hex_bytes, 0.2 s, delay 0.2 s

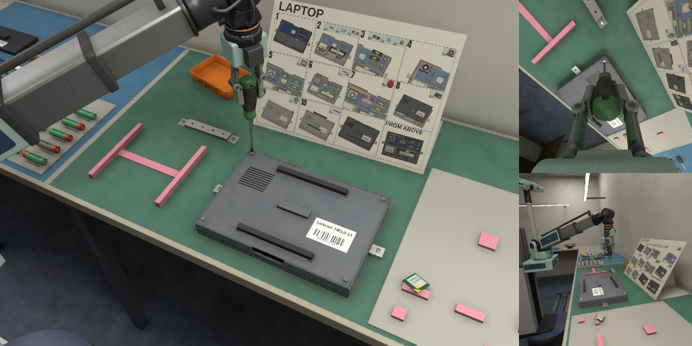R -57 613 773, 0 100 0, 88 0 48, 31. Base. Camera 820, -4 74 67, 100 6 0

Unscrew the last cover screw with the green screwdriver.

7F47F27F6800800AF6C62800800800
